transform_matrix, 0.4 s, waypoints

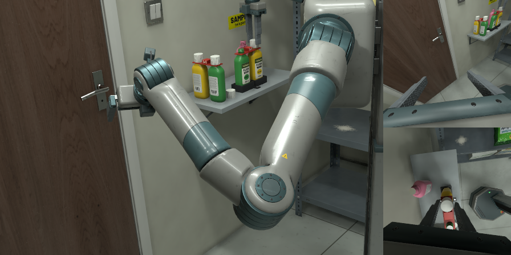R 384 -683 196, 0 0 -100, -71 70 0, 46. L 542 310 241, 48 -66 -58, -84 -52 -11, 128. Base. Camera 53 1425 682, 27 -88 -38, -96 -26 -9
right matrix: -0.704 -0.710 -0.003 0.384 -0.710 0.704 -0.002 -0.683 0.004 0.001 -1.000 0.196; gripper: 0.046
left matrix: 0.230 -0.844 0.484 0.542 -0.541 -0.525 -0.657 0.310 0.809 -0.111 -0.578 0.241; gripper: 0.128
base: 0.000 0.000 0.000

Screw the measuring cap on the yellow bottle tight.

right matrix: 0.262 -0.965 -0.002 0.384 -0.965 -0.262 -0.003 -0.683 0.002 0.003 -1.000 0.196
left matrix: 0.229 -0.844 0.485 0.542 -0.541 -0.525 -0.657 0.310 0.809 -0.112 -0.577 0.241
